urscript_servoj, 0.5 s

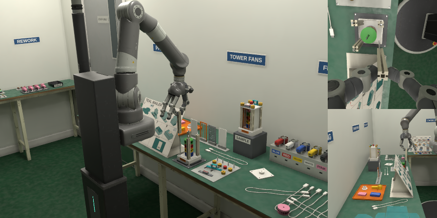R joints -42 10 -36 130 -5 52 166, 426 57 303, -5 0 -100, -100 0 5, 10, tips 0 -18 175, 30 97 176, 0 16 178, -30 95 176. Torso joints 865. Base. Camera -709 -1259 881, 59 75 -31, 78 -63 -4
servoj([-0.7343, 0.1729, -0.6223, 2.2759, -0.0873, 0.9084, 2.9026])
rq_move(238)
set_thumb([0.000, -0.018, 0.175])
set_index([0.030, 0.097, 0.176])
set_middle([0.000, 0.016, 0.178])
set_ring([-0.030, 0.095, 0.176])
set_torso([0.865])
set_base([0.000, 0.000, 0.0000])

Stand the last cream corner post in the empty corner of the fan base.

servoj([-0.6801, 0.2847, -0.5824, 2.2922, 0.0542, 0.7970, 2.8320])
rq_move(255)
set_thumb([0.000, -0.007, 0.171])
set_middle([0.000, 0.000, 0.171])
set_base([0.000, 0.000, -0.0003])
